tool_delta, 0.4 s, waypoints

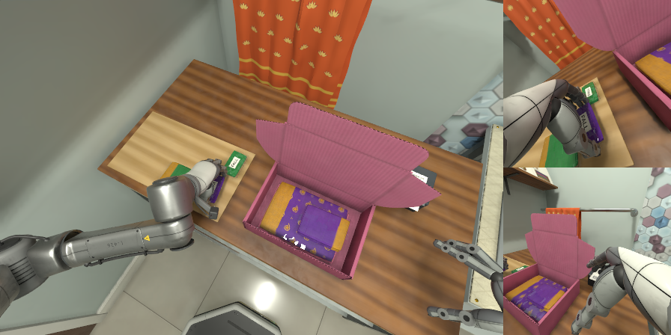R 331 513 13, -48 79 38, 30 -26 92, 104, tips 9 -10 133, 25 113 135, 6 113 135, -11 114 131. L -132 659 258, 0 100 0, -31 0 -95, 84, tips 11 -2 134, 25 -102 135, 6 -103 135, -12 -103 131. Base. Camera 729, -3 90 44, 100 4 0

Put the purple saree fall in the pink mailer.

R508520489494509494490t501508501i500490501m500493500r500493500 L527490480500500507485t501470499i499517501m500509500r500505500 B500500500
